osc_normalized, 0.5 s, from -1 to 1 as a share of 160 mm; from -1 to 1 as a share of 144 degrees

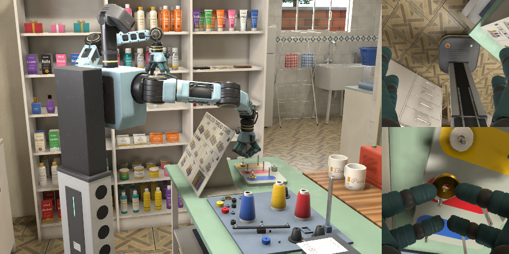R 542 -345 77, -1 0 -100, 91 -40 -1, 15, tips 19 -15 109, 19 16 109, -19 9 106, -19 -9 106. L 472 147 417, 0 0 -100, 0 -100 0, 112, tips 19 66 131, 19 -66 131, -19 -66 131, -19 66 131. Base. Camera -1008 -1306 672, 75 62 -24, 64 -77 -1

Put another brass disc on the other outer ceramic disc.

[0.122, 0.106, -0.085, -0.001, 0.001, -0.021, 0.99, 0.000, 0.000, 0.000, 0.000, 0.000, 0.000, 0.000, 0.000, 0.000, 0.000, 0.000, 0.000, -0.002, 0.004, 0.001, 0.000, 0.000, 0.000, -1.00, 0.000, 0.000, 0.000, 0.000, 0.000, 0.000, 0.000, 0.000, 0.000, 0.000, 0.000, 0.000, 0.000, 0.000, 0.000]
